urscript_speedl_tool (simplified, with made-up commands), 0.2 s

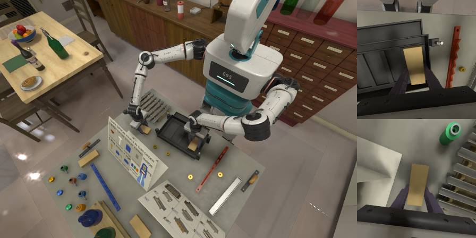R -297 973 489, -1 100 0, 49 0 87, 49. L 64 910 350, 1 99 -16, 83 -10 -54, 49. Base. Camera 986, -4 86 51, 100 5 0

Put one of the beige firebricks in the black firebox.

right: speedl(in_tool([0.000, 0.000, 0.000, 0.00, 0.00, 0.00]), a=5)
right: rq_move(178)
left: speedl(in_tool([0.002, 0.003, 0.025, 0.00, 0.00, 0.00]), a=5)
left: rq_move(178)
set_base([0.000, 0.000, 0.00])
